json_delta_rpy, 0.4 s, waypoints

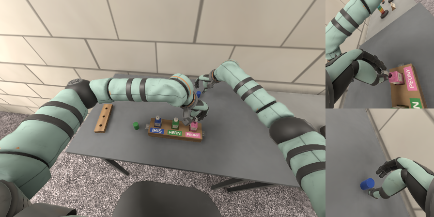R 661 -125 60, 0 1 -100, 81 59 1, 39, tips 12 13 104, 20 65 105, 6 65 105. L 417 -82 119, 0 0 -100, -48 87 0, 8, tips 13 -28 104, 20 -48 105, 5 -50 105. Base. Head 8 45. Camera 133 10 525, 61 10 -78, 14 -99 -2

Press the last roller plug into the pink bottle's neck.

{"right": {"position": {"x": 0.0, "y": 0.1, "z": 0.1}, "rotation": {"roll": -0.1, "pitch": 0.0, "yaw": 0.0}, "thumb": {"thumb_x": 0.1, "thumb_y": -0.2, "thumb_z": 0.0}, "index": {"index_x": 0.0, "index_y": 0.2, "index_z": 0.0}, "middle": {"middle_x": 0.0, "middle_y": -0.4, "middle_z": 0.0}}, "left": {"position": {"x": -1.6, "y": 0.4, "z": -4.5}, "grip": 0.00, "thumb": {"thumb_x": 0.6, "thumb_y": -10.4, "thumb_z": -3.2}, "index": {"index_x": -1.1, "index_y": 4.5, "index_z": -1.7}, "middle": {"middle_x": -0.2, "middle_y": 5.5, "middle_z": -2.2}}, "base": {"forward": -0.1, "left": 0.2, "turn_left": 0.0}}
